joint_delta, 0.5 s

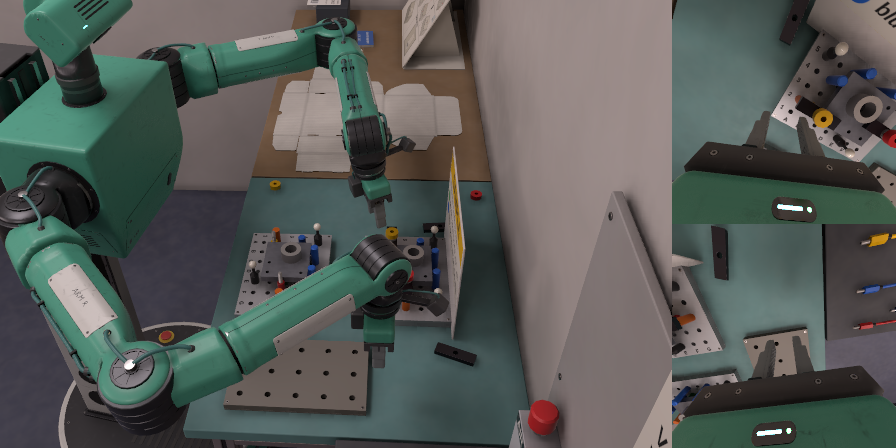R joints 87 40 -81 87 -93 97 -144, 662 -243 974, 0 0 -100, 18 -98 0, 25. L joints 93 34 -93 105 84 -90 102, 582 131 952, 11 7 -99, 51 -86 0, 40. Torso joints 596. Camera 790 -939 1886, -20 72 -66, 97 24 -3

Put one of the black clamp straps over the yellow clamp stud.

R500501500501500500500500 L469540483381421586216500
